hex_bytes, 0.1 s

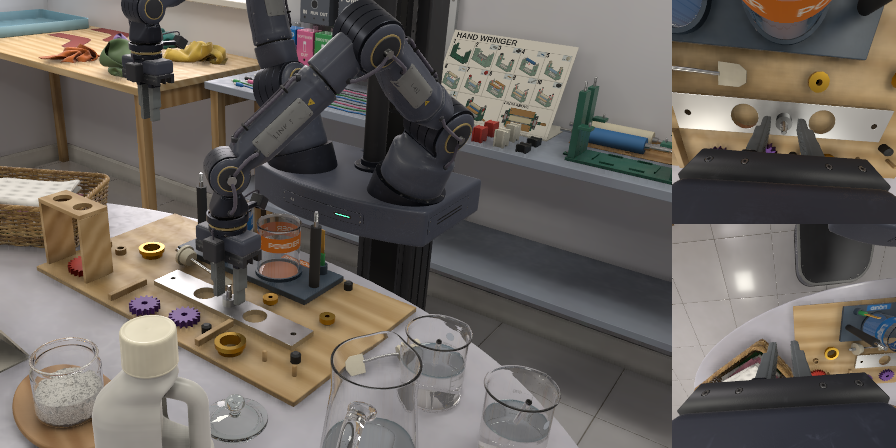R -381 413 1472, 0 100 0, 81 0 -59, 19. L -158 611 1063, 0 100 0, 81 0 -59, 37. Base. Camera 1385, 2 41 91, 100 -5 0

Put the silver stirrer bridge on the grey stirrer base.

800800800800800800D47801804818800800800A94800800800
